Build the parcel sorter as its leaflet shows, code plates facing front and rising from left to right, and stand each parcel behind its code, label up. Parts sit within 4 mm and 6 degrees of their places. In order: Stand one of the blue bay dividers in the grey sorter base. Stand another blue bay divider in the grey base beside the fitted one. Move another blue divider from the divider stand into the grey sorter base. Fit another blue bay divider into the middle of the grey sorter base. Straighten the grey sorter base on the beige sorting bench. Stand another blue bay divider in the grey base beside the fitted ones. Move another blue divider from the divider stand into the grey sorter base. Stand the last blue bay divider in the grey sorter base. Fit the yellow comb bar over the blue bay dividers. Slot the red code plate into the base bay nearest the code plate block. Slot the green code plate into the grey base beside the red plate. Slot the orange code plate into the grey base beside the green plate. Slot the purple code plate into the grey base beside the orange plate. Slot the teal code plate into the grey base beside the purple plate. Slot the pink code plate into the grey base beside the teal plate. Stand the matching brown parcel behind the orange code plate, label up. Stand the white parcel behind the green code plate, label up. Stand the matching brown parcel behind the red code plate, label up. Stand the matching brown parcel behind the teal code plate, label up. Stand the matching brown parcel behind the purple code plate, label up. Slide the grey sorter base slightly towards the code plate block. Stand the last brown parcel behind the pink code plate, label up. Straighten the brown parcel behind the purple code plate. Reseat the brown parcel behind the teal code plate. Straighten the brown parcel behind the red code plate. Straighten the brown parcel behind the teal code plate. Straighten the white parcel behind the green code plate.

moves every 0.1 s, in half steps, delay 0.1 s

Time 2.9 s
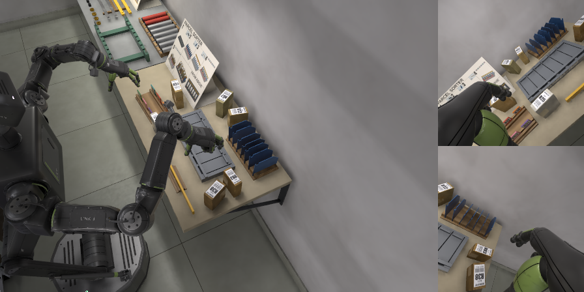C553 R490736422500600500595500532096t515488623i523606624m506606625r490540566l479539560e445722348 L402746510500600500405500468096t515512623i523394624m506394625r490460566l479461560e317732533

hold
R499496496
B502499500
R499498496 B508496498
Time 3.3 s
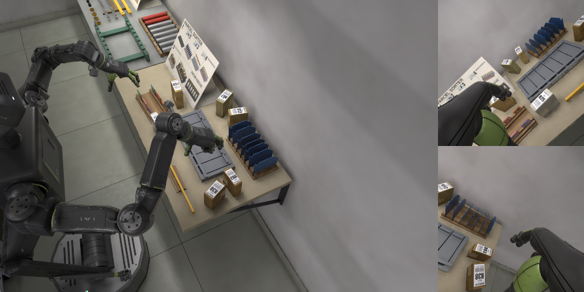C553 R490736422500600500595500532096t515488623i523606624m506606625r490540566l479539560e445722348 L402746510500600500405500468096t515512623i523394624m506394625r490460566l479461560e318732533

B516492496
B524487495
B532483494
B539479492
